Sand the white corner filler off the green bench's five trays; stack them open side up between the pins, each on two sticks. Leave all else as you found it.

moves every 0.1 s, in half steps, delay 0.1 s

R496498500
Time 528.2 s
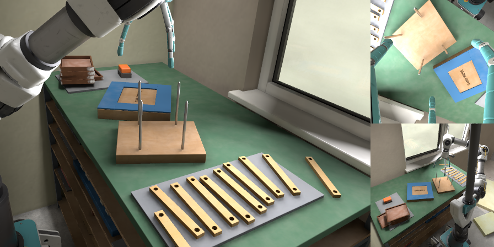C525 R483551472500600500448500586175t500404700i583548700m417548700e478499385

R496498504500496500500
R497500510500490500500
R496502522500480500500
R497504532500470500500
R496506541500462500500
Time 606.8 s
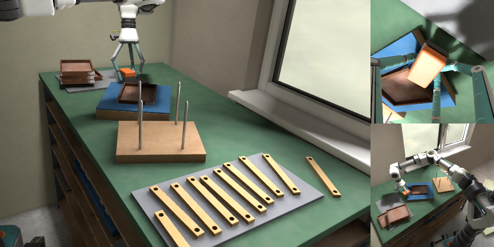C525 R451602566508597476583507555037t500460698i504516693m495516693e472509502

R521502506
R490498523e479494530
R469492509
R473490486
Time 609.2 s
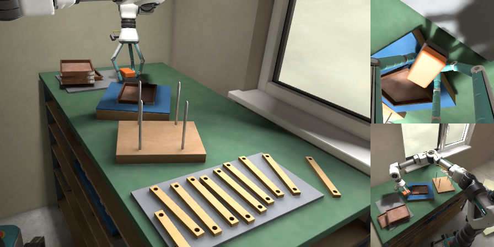C525 R451602566508597476583507555037t500460698i504516693m495516693e471508502

R545500514513510507500
R536496541521516512500
R519488555528520516500
R508486549525518514500
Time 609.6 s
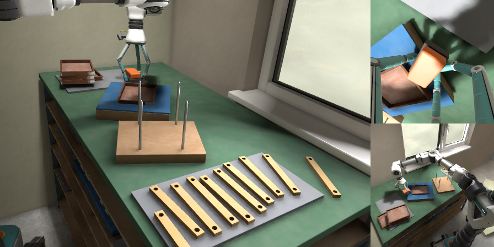C525 R457603570502599483586507551037t500460698i504516693m495516693e474509497

R503490532519512508500
hold
Ri491478492m509480494
hold
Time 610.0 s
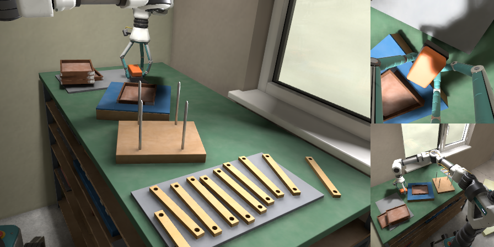C525 R457602576496600493589507546037t500460698i504516693m495516693e476510495

hold
hold
R480498484487492493500
R465500473477482486500
R455500470468476481500
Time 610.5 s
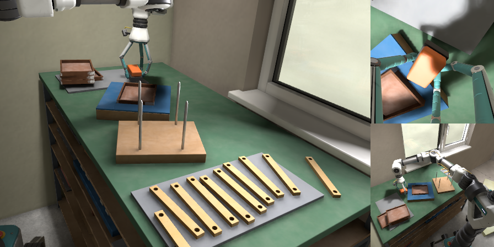C525 R456602575498599490588507547037t500460698i504516693m495516693e476510495

R461500471468476481500
R471498462477484488500e473490539
R484496453
R514500457496496498500
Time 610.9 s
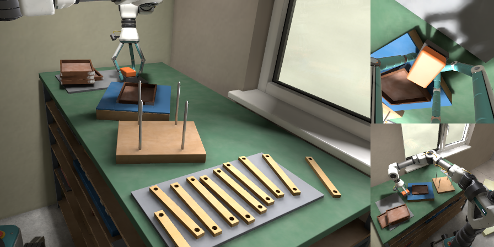C525 R451602569509596475582507557037t500460698i504516693m495516693e470508504

R538504473
R521502506
R490498525
R469490513
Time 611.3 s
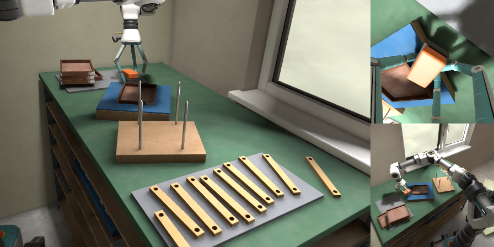C525 R454603566510596474582508557037t500460698i504516693m495516693e472508501

R473490486
R507498469
R536504477
R521502508
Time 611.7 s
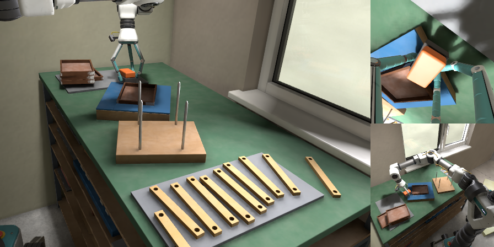C525 R452602565510596474582507557037t500460698i504517693m495516693e471508502

R490498525
R467490511
R471490487
R507498471e514498481
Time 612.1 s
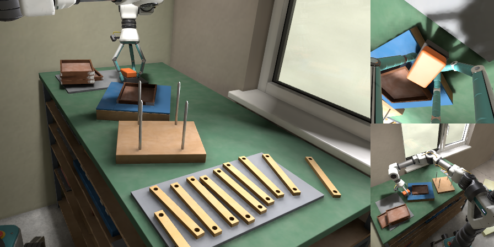C525 R451602568510596473581508557037t500460698i504516693m495516693e470508504

R538502476
R521500508
R490496525
R469492511
